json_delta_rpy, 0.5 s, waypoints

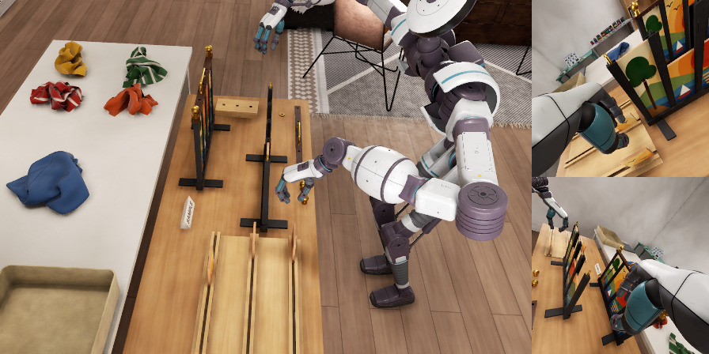R 619 -381 435, 12 12 -99, 73 67 17, 41, tips 21 27 153, 30 88 155, 6 88 154. L 603 290 250, 3 0 -100, -99 15 -3, 24, tips 21 -35 154, 30 -80 155, 6 -80 155. Base. Camera 884 1495 1453, -11 -73 -67, -99 11 4

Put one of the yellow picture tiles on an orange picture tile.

{"right": {"position": {"x": 0.1, "y": -0.1, "z": 0.9}, "thumb": {"thumb_x": -0.1, "thumb_y": 0.2, "thumb_z": 0.0}, "index": {"index_x": 0.3, "index_y": -0.4, "index_z": 0.0}, "middle": {"middle_x": 0.0, "middle_y": 0.0, "middle_z": 0.7}}, "left": {"position": {"x": -6.1, "y": 38.9, "z": -108.7}, "rotation": {"roll": 0.0, "pitch": -0.1, "yaw": 0.1}, "thumb": {"thumb_x": 0.2, "thumb_y": 0.1, "thumb_z": 0.0}, "index": {"index_x": 0.0, "index_y": -0.1, "index_z": 0.0}}, "base": {"forward": 0.0, "left": -0.1, "turn_left": 0.0}}
